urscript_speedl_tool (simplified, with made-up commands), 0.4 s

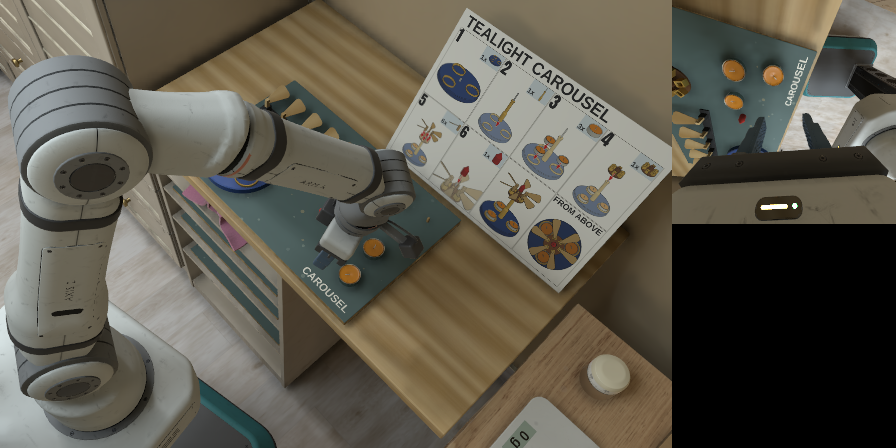R 45 826 464, -24 96 13, -45 1 -89, 52. Camera 938, 6 85 52, 100 -7 0

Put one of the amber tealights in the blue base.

speedl(in_tool([0.081, -0.024, 0.053, -0.16, -0.34, -0.43]), a=5)
rq_move(134)
